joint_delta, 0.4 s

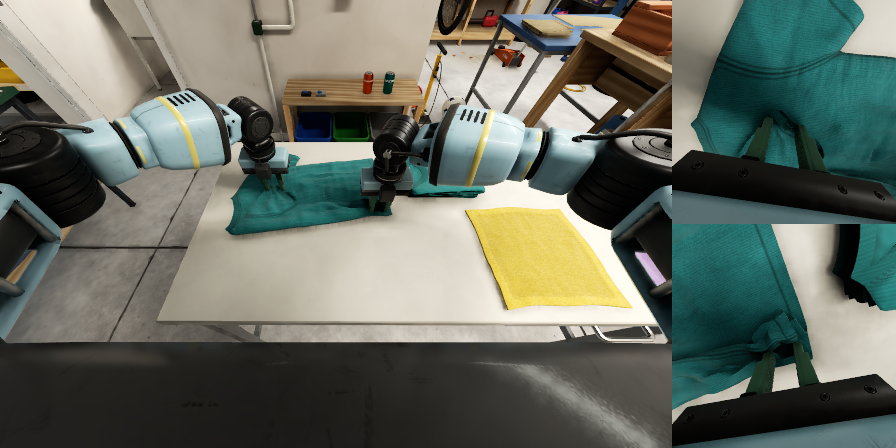R joints 113 24 -100 83 -95 77 -119, 565 -114 842, 6 -1 -100, 0 -100 1, 26. L joints 113 23 -101 66 89 -73 44, 640 175 844, 9 0 -100, 1 -100 0, 32. Torso joints 409. Base. Head 0 55. Camera 185 0 1304, 57 0 -82, 0 -100 0

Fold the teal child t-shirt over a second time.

R531504496498483485499500 L521505505506458527512497 B500500500
